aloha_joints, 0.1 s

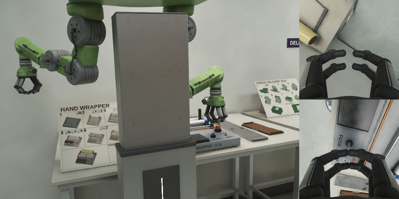R joints 72 -51 63 94 130 135 43, 156 -427 124, 0 0 -100, 97 25 0, 0, tips 19 -8 131, 18 5 131, -18 5 131, -18 -7 131. L joints 35 17 79 16 120 147 30, 497 492 311, 0 0 -100, -57 82 0, 14, tips 18 15 131, 18 -15 131, -18 -15 130, -18 15 131. Torso joints 841. Base. Camera -947 273 462, 94 -29 -15, -30 -95 -4
[0.615, 0.303, 1.380, 0.277, 2.103, 2.567, 0.521, 0.11, 0.018, 0.015, 0.131, 0.018, -0.015, 0.131, -0.018, -0.015, 0.130, -0.018, 0.015, 0.131, 1.255, -0.893, 1.100, 1.647, 2.260, 2.358, 0.753, 0.00, 0.019, -0.008, 0.131, 0.018, 0.005, 0.131, -0.018, 0.005, 0.131, -0.018, -0.007, 0.131, 0.841, 0.000, 0.000, 0.000]

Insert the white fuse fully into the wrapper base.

[0.615, 0.303, 1.380, 0.277, 2.102, 2.567, 0.521, 0.11, 0.018, 0.015, 0.131, 0.018, -0.014, 0.130, -0.018, -0.015, 0.130, -0.018, 0.015, 0.131, 1.253, -0.870, 1.059, 1.644, 2.286, 2.321, 0.780, 0.00, 0.019, -0.007, 0.130, 0.018, 0.001, 0.128, -0.018, 0.001, 0.129, -0.018, -0.002, 0.129, 0.841, 0.000, 0.000, 0.000]
